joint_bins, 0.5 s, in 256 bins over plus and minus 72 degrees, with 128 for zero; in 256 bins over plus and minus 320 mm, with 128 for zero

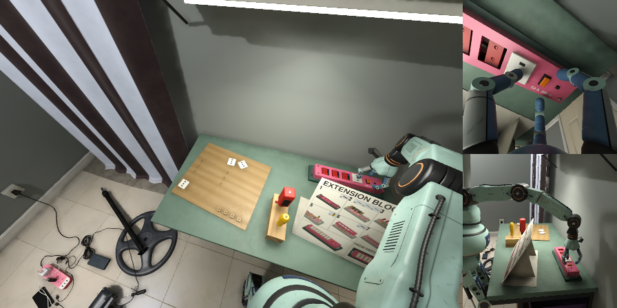R joints 26 71 44 1 61 64, 615 -308 82, 0 -1 -100, 0 -100 1, 64, tips 0 -40 147, 35 19 146, -34 20 146. Torso joints 319. Base. Camera 40 231 803, 58 17 -80, 29 -96 0

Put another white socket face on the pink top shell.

128 128 128 128 129 128 112 128 128 128 128 128 128 128 128 128 128 128 128 128
